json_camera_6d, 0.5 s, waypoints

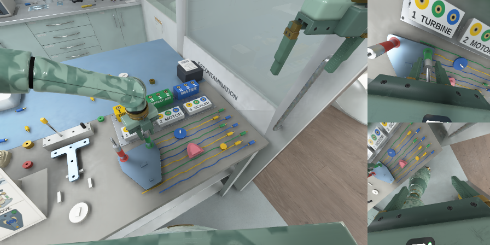R 253 -117 329, 0 63 78, 100 -5 4, 110. L -141 43 595, 1 61 79, 80 -49 36, 32. Base. Head -4 51. Camera 591, 0 -62 -78
{"right": {"position": [0.253, -0.117, 0.329], "rotation": [-0.064, -0.778, 0.624, 0.998, -0.050, 0.040], "gripper": 0.110}, "left": {"position": [-0.141, 0.043, 0.595], "rotation": [-0.606, -0.624, 0.493, 0.795, -0.486, 0.362], "gripper": 0.032}, "base": [0.000, 0.000, 0.000], "head": [-0.064, 0.897]}

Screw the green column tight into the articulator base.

{"right": {"position": [0.253, -0.117, 0.329], "rotation": [-0.064, -0.778, 0.624, 0.998, -0.050, 0.040], "gripper": 0.110}, "left": {"position": [-0.141, 0.044, 0.595], "rotation": [-0.605, -0.625, 0.494, 0.796, -0.485, 0.362], "gripper": 0.016}, "base": [0.000, 0.000, 0.000], "head": [-0.064, 0.897]}
